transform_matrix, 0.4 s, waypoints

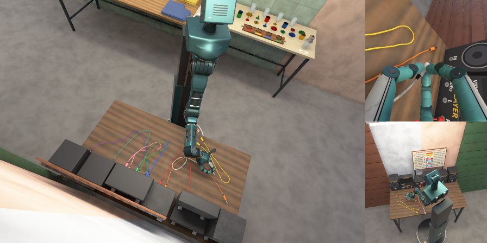R 520 118 118, 62 56 -55, 79 -46 41, 7, tips 0 -14 152, 8 4 149, -12 7 152. Base. Camera 807 -231 1374, -46 12 -88, 6 99 11
matrix: 0.021 0.786 0.618 0.520 0.687 -0.460 0.562 0.118 0.726 0.413 -0.549 0.118; gripper: 0.007; thumb: 0.000 -0.014 0.152; index: 0.008 0.004 0.149; middle: -0.012 0.007 0.152
base: 0.000 0.000 0.000

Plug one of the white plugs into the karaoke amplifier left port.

matrix: 0.121 0.693 0.710 0.568 0.675 -0.583 0.453 0.144 0.728 0.424 -0.538 0.119; gripper: 0.000; thumb: 0.000 -0.008 0.150; index: 0.005 0.002 0.148; middle: -0.005 0.002 0.148
